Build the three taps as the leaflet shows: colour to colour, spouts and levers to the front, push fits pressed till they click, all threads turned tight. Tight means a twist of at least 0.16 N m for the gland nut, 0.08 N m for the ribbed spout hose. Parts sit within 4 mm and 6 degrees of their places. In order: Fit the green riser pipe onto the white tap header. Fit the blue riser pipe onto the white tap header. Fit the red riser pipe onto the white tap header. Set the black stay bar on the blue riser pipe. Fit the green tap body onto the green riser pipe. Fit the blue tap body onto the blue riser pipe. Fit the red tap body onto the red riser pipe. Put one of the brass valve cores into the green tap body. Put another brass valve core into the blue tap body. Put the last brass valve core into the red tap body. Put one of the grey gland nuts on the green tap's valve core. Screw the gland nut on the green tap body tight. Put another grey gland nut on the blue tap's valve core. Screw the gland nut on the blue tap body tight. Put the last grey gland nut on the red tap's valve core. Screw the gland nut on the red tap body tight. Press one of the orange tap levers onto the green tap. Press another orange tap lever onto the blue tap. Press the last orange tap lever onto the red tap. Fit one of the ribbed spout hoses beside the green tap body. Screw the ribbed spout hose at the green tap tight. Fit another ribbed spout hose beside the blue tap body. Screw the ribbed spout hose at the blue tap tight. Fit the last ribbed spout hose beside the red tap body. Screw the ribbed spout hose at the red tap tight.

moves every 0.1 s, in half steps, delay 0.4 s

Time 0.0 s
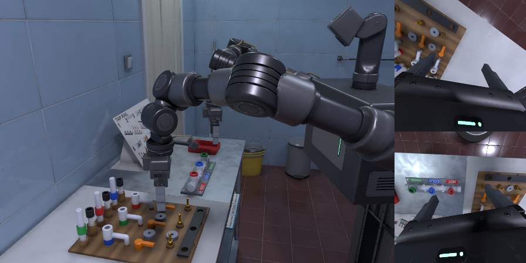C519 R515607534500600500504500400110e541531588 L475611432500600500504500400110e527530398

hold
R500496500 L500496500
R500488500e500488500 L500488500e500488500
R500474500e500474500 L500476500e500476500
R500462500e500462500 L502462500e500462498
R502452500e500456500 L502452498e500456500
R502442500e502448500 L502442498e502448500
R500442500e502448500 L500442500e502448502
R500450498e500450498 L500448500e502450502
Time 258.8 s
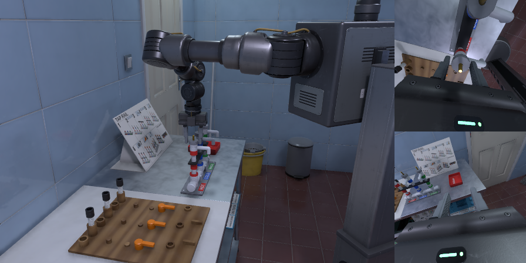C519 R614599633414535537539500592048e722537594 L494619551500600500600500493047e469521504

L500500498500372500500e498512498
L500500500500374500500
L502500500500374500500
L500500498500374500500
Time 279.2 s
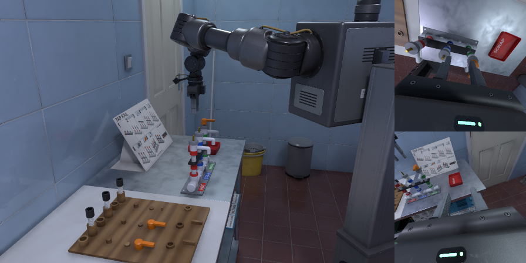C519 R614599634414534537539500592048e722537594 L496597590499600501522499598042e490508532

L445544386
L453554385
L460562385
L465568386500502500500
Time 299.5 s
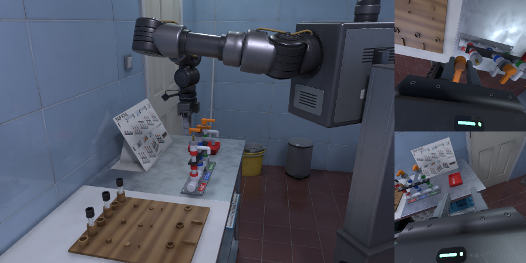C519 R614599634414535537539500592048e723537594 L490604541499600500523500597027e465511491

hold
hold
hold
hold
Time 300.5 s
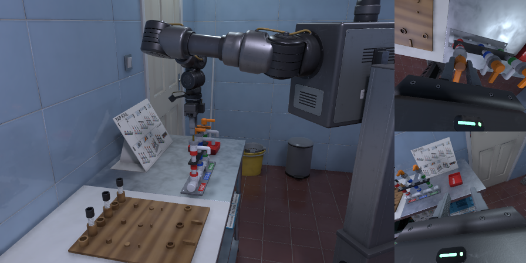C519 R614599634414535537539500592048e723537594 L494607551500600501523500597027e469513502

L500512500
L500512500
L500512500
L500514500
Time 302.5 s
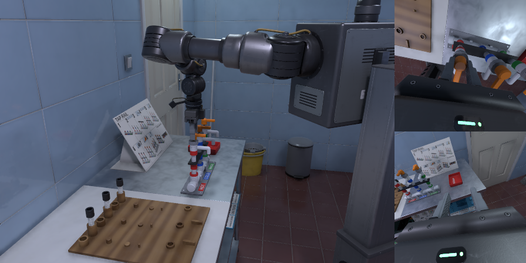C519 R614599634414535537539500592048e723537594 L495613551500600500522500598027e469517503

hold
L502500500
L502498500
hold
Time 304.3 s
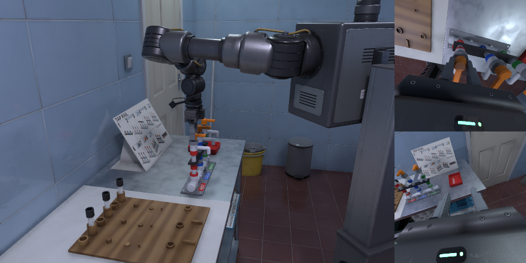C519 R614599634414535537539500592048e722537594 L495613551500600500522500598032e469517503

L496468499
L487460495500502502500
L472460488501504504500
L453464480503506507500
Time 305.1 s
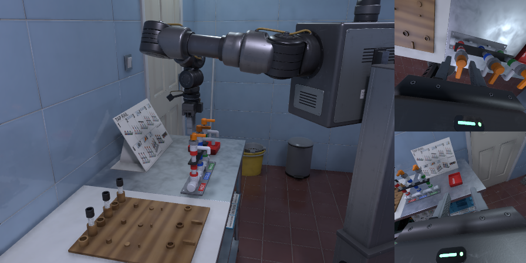C519 R614599634414534537539500592048e722537594 L491605550498600501524500597042e468513500

L383550454506512518500e483528429
L385562453506512518500e487534438
L389570453505512515500
L393574456507512516500
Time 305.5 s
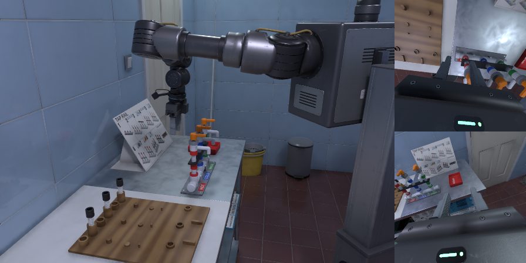C519 R614599634414534537539500592048e722537594 L473605542490599504530499595042e464513488

Re500500500 L395580457507512516500e496550452
L398582459507510516500
L404580461505510513500
L415572465505510513500
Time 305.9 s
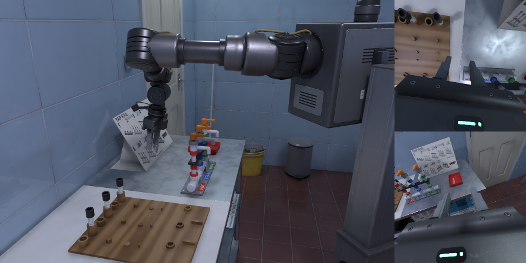C519 R614599634414535537539500592048e723537594 L451617533481598509538499592042e462519475

L432560473504508511500
L450544483505506507500e503530497
L468528489503504505500e503524497
L485514495e501516494
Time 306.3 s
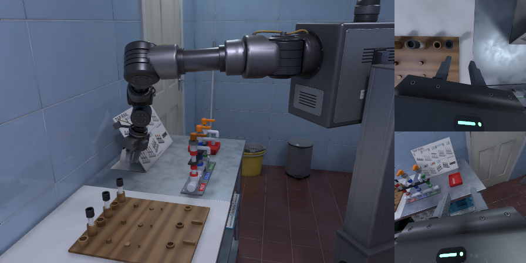C519 R614599633414535537539500592048e723537594 L432633525473595514545500589042e461527468

L496504499e500506498
Le500500500
hold
hold
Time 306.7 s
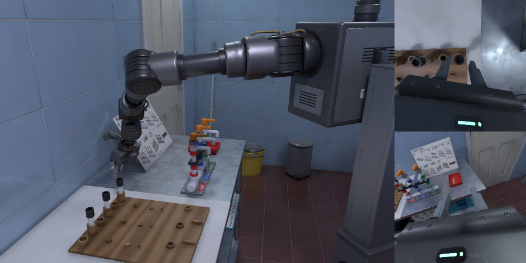C519 R614599634414535537539500592048e722537594 L422641522469594517548500588042e461533467

hold
hold
L500508500
L500516500
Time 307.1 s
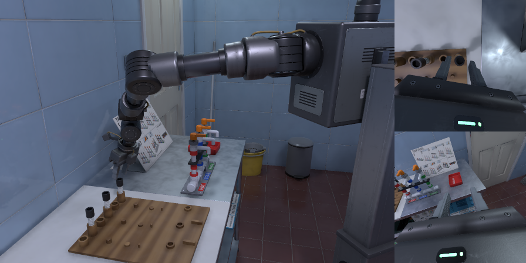C519 R614599634414535537539500592048e722537594 L422641522469593517548500588042e462534467

L500526500
L500534500500498500500
L500538500
L500538500
L498530500
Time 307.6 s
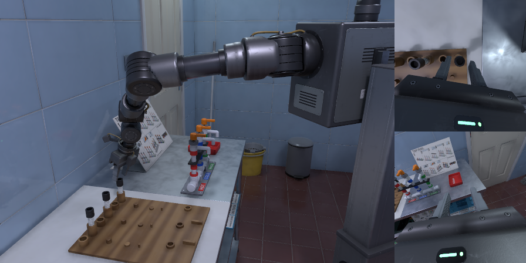C519 R614599634414535537539500592048e722537594 L422643522469593517548500588042e462535468

L500524500
L500512500
hold
hold
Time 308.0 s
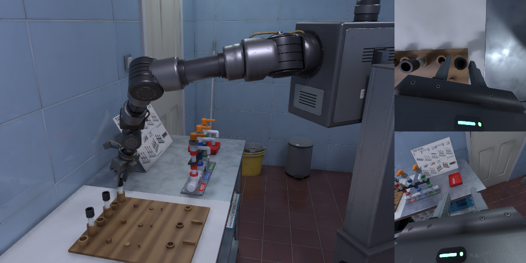C519 R614599634414535537539500592048e722537594 L422650522469593517547500588042e462539471

L500498500502500500460
L500498500500500500460
L500500500500500500460
L502500500500500500466
hold
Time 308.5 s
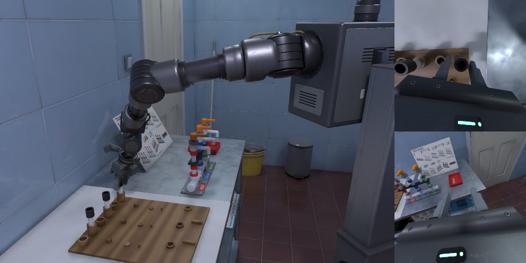C519 R614599634414535537539500592048e722537594 L422653522468593517547500588042e463541473

L500500500
L500498500
L500488500
L500472500
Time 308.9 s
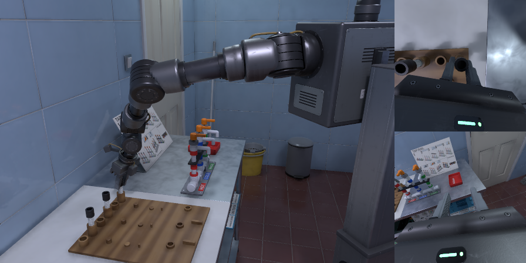C519 R614599634414534537539500592048e722537594 L422652522468593517547500588025e463541472

L500454500
L500438500
L502422500
L506412499
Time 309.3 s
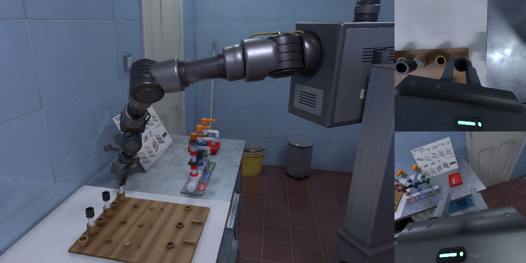C519 R614599634414535537539500592048e722537594 L422651522468593517547500588025e463540472

L520418500
L541434501500502500500
L565452504500504500500
L587468507500506500500
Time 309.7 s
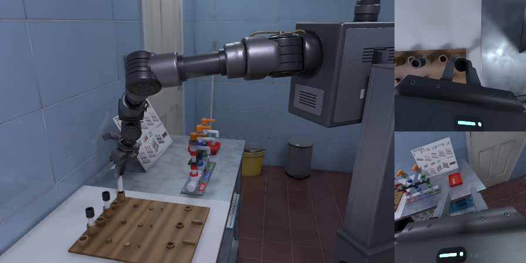C519 R614599634414534537539500592048e722537594 L422638522468593517547500588025e462534467

L613490506498508500500e497490493
L629504508498510500500e499498512
L640510508500510498500e501502525
L642512506500510498500
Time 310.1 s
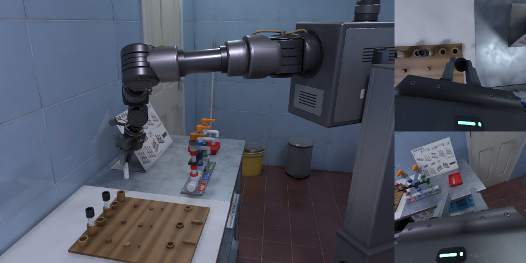C519 R614599634414534537539500592048e722537594 L431626522468593518549500587025e461528458

L642512506500510498500
L642514506498510500500
L639514512498508500500e508520612
L638514516498508500500e522520644
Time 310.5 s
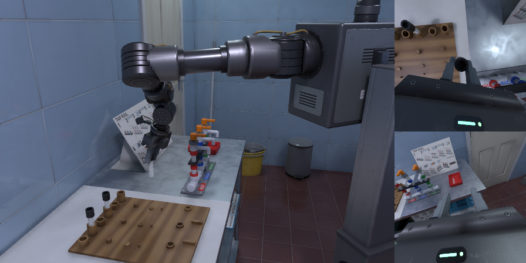C519 R614599634414534537539500592048e723537594 L453626523469593519554500584025e461527459

L636514523500506500500e541526671
L632516533500506500500e566530688
L625516548500506500500e587526693
L612518561500506500500e602510680
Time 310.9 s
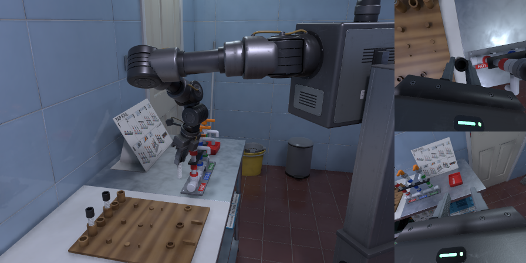C519 R614599633414535537539500592048e723537594 L484629525471593522559500580025e462531474

L594516576500508500500e598498644
L575514586500512500500
L559512597500516500500
L546512600500518498500
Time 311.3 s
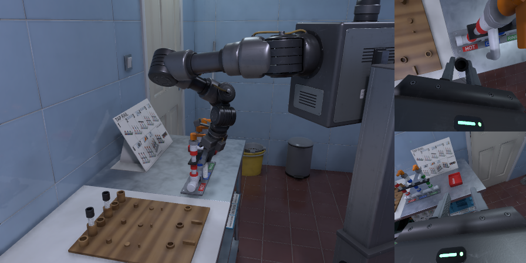C519 R614599634414535537539500592048e722537594 L509632533472593523563500577025e473536509

L534508606500520498500
L530506609500522498500
L524506607500520500500
L518508604502520500500
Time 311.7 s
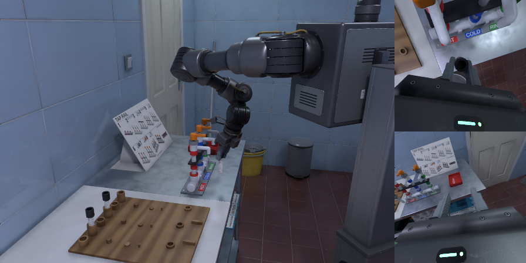C519 R614599634414534537539500592048e722537594 L523635550473593525570501572025e489536531

L507508598502518498500
L495508589502514498500
L486508575500510498500
L481506557500508500500
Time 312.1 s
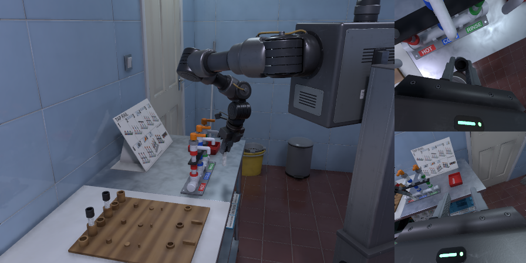C519 R614599634414535537539500592048e722537594 L529636571477593528579501562025e495537536

L481504539
L484502525
L489502512
hold
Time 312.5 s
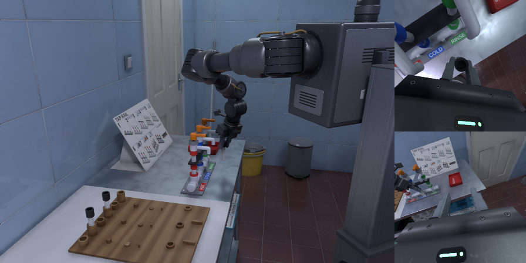C519 R614599634414535537539500592048e723537594 L528638588481594530584500554025e499538539

hold
hold
hold
hold
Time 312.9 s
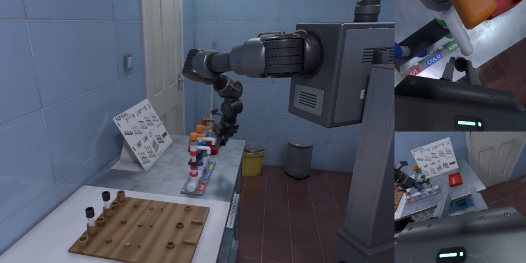C519 R614599634414534537539500592048e722537594 L525639592481593530585500553025e499538539

L497500503500502500500
L494498507500504500500
L494498511500506500500
L494498511500506500500
L492500510500506500500
L494498511502506500500
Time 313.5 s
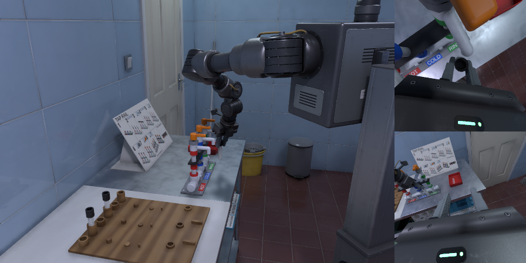C519 R614599634414534537539500592048e722537594 L525639593481593530585500552025e499538539

L494498511
L494498509500506500500
L492498508
L494498511500506500500
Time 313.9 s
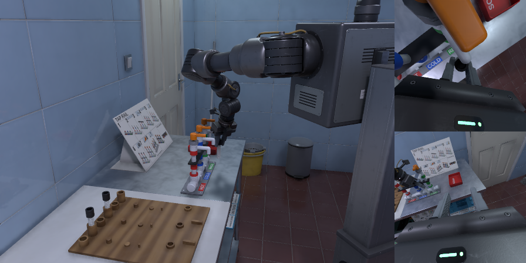C519 R614599634414535537539500592048e722537594 L523639595482593531587500549025e499538539

L496498509
L497496503
L500492500
L500490500
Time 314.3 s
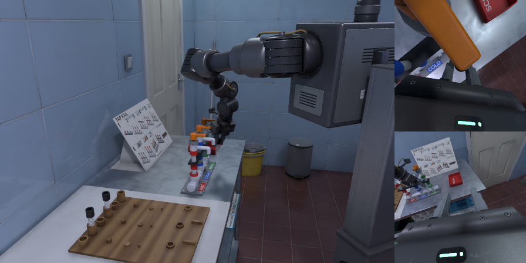C519 R614599634414535537539500592048e722537594 L522638597483593532589500546025e498538539

L500490500
L500490500
L500490500
L500490500
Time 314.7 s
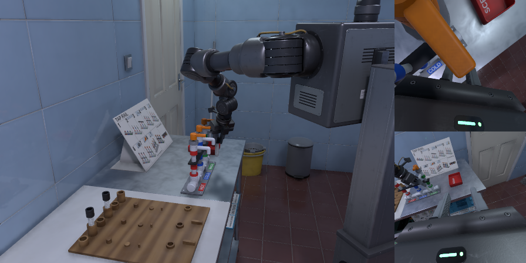C519 R614599634414535537539500592048e722537594 L522637598484593532589500545025e498537538

L500490498
L500488498
L500498498500500500500
hold
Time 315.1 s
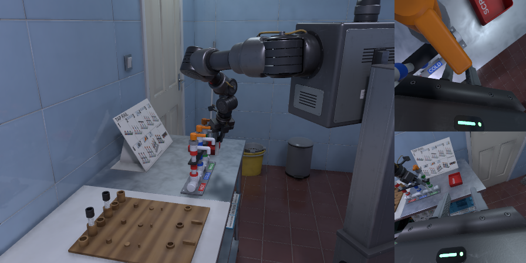C519 R614599634414535537539500592048e722537594 L522636598484593532589500545025e498536538

hold
hold
hold
hold
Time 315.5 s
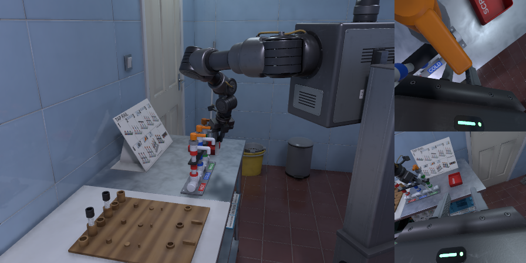C519 R614599634414535537539500592048e722537594 L522636598485593532589499545025e497536538

L500498498500478502500
L500496498500452502500
L500496498500422502500
L500496500500402502500
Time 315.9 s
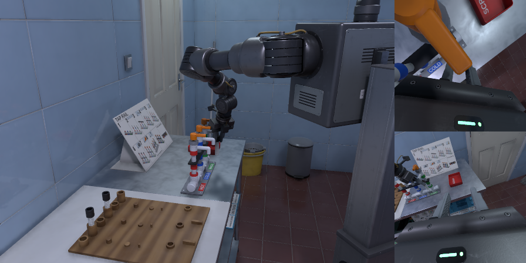C519 R614599634414535537539500592048e723537594 L522636598485593532589499545025e497536538

L500496498500390502500e591518551
L499498496500388502500e598502550
L498498498500386502500e606500548
L498500498500390502500e610506540
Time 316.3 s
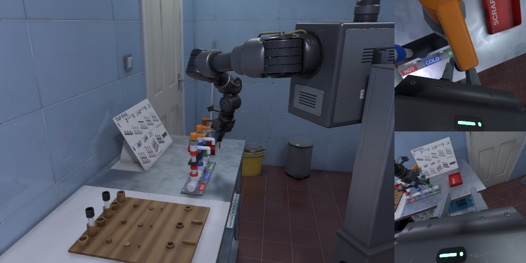C519 R614599634414535537539500592048e723537594 L522636598474593524568500574025e503538542

L501500496500406500500
L500500498500428500500
L500500498500460500500e555514512
hold
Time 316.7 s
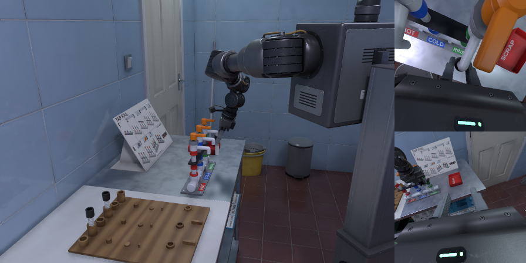C519 R614599634414534537539500592048e723537594 L522635598464593500498500600025e520540551

L500500498500498500500
hold
hold
L500502498
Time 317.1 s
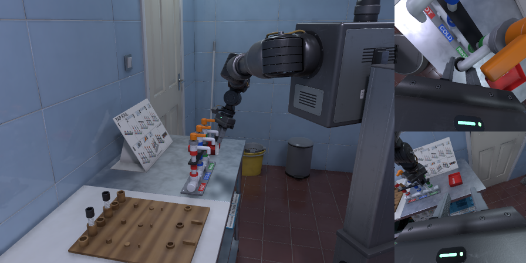C519 R614599634414535537539500592048e722537594 L522635598467593485457499590025e536544555

L500504498
hold
hold
hold
L500500500500500500500
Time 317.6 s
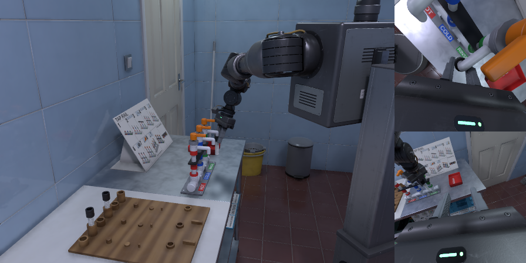C519 R614599634414535537539500592048e722537594 L522635598467593485457499590025e537543555

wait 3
L500500500500500500510
L500500500500500500509
hold
hold
L498500500500510500500
L498502498498530500500
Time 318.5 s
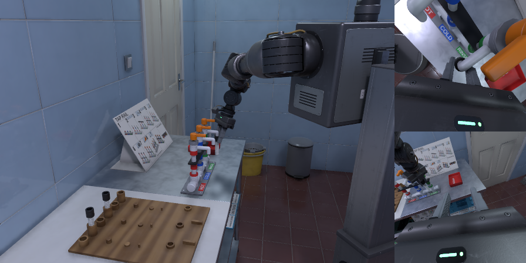C519 R614599634414535537539500592048e722537594 L522635598467593485457499590025e537543555

L498502498498558500500
L500502500500586500500
L500500500500604498500
L500498500500610498500
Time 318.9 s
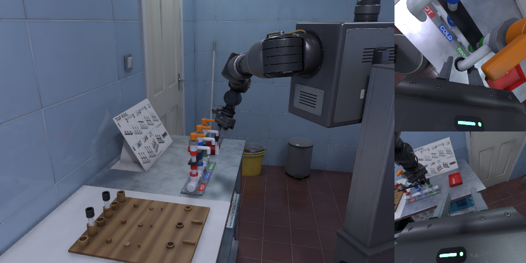C519 R614599634414534537539500592048e722537594 L522636598467593485459499591034e537543555

L500498498500612498500
L500500498500614500500e411474458
L500500498500606500500e411492450
L500500500500588500500
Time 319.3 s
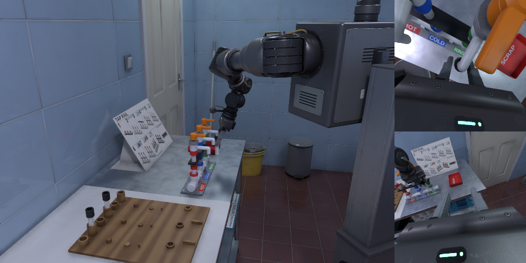C519 R614599634414534537539500592048e722537594 L521636598464593503509500600034e523537552

L500498502500564498500
L502500500500534500500
L502498500
hold
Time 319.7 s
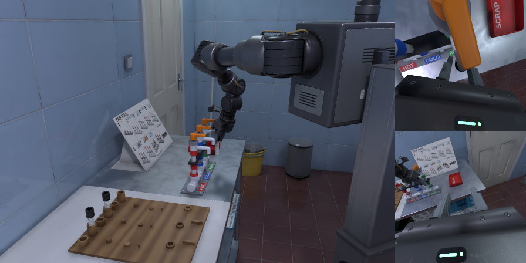C519 R614599634414534537539500592048e722537594 L522636598473593525568500573034e506532545

hold
hold
hold
hold
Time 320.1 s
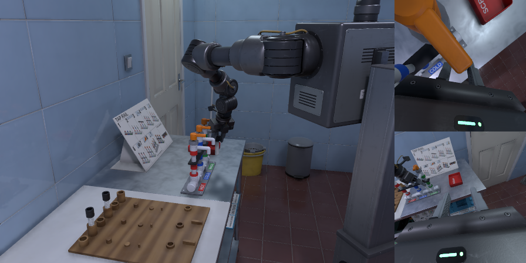C519 R614599634414535537539500592048e722537594 L522636598484593533590500543034e500530541

L498502498
hold
hold
hold
